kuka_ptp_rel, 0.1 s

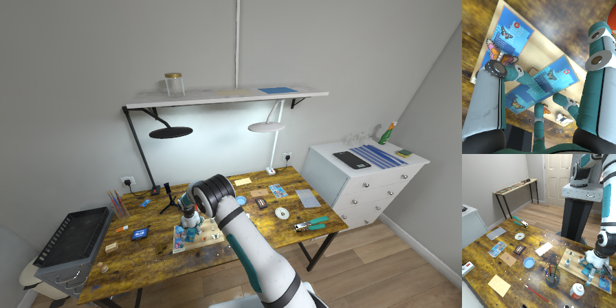R joints -30 59 83 0 38 134, 585 302 46, 0 0 -100, -24 -97 0, 51, tips 0 -33 136, 105 -34 136, 19 27 135, -20 27 135, -104 -34 137. Torso joints 727. Base. Camera 31 174 943, 82 -15 -56, -18 -98 0

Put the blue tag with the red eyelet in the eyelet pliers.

PTP_REL {A1 1.47, A2 -3.42, A3 3.87, A4 -0.01, A5 -0.49, A6 1.34}
GRIP(47.8)
